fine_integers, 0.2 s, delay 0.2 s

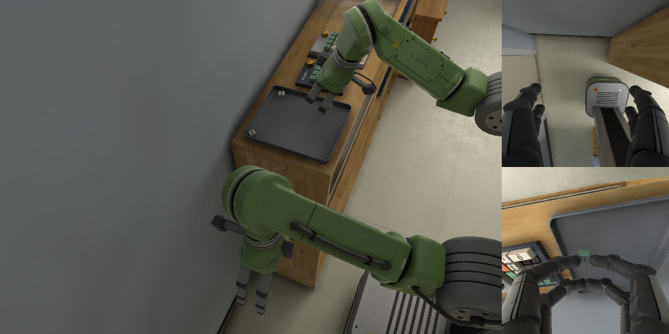R 473 -197 52, 31 -5 -95, 14 99 0, 11, tips 18 -13 132, 18 14 132, -18 6 130, -18 -6 130. L 419 242 63, 0 0 -100, 0 -100 0, 126, tips 18 74 147, 18 -74 147, -18 -74 147, -18 74 147. Base. Camera 284 452 749, 31 -48 -82, -90 -43 -9
47302,-19696,5158,1994,28114,-348,1122,1826,-1343,13159,1842,1379,13155,-1842,647,12986,-1842,-639,12996,41859,24216,6271,-31412,-1,28,12610,1842,7401,14657,1842,-7408,14653,-1842,-7408,14653,-1842,7408,14653,0,0,0

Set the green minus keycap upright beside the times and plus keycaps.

48571,-24298,5091,9594,26645,-1667,0,1829,-981,12978,1842,796,12887,-1842,370,12861,-1842,-372,12873,41886,24195,6269,-31412,0,16,12610,1842,7401,14657,1842,-7409,14653,-1842,-7409,14653,-1842,7409,14653,-7,0,0
